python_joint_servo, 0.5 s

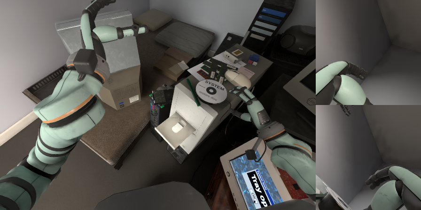R joints -32 43 10 137 46 6 -6, 370 -321 954, 83 23 -50, 48 13 87, 58, tips 13 3 105, 18 74 106, 3 75 105. L joints 47 13 -33 138 3 -81 141, 449 -19 1207, 51 -85 12, -81 -52 -27, 81, tips 13 10 103, 18 -89 104, 3 -89 105. Torso joints 227. Camera 142 -17 1340, 55 -13 -83, -19 -98 3
right.servo_j([-0.564, 0.757, 0.182, 2.383, 0.799, 0.112, -0.096])
right.gripper.move(0.058)
right.move_thumb(0.013, 0.003, 0.105)
right.move_index(0.018, 0.074, 0.106)
right.move_middle(0.003, 0.075, 0.105)
left.servo_j([0.815, 0.227, -0.572, 2.405, 0.051, -1.405, 2.456])
left.gripper.move(0.081)
left.move_thumb(0.013, 0.010, 0.103)
left.move_index(0.018, -0.089, 0.104)
left.move_middle(0.003, -0.089, 0.105)
torso.move(0.227)

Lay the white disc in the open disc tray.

right.servo_j([-0.540, 0.753, 0.136, 2.345, 0.772, 0.142, -0.114])
right.gripper.move(0.025)
right.move_thumb(0.013, 0.021, 0.105)
right.move_index(0.018, 0.058, 0.106)
right.move_middle(0.004, 0.059, 0.105)
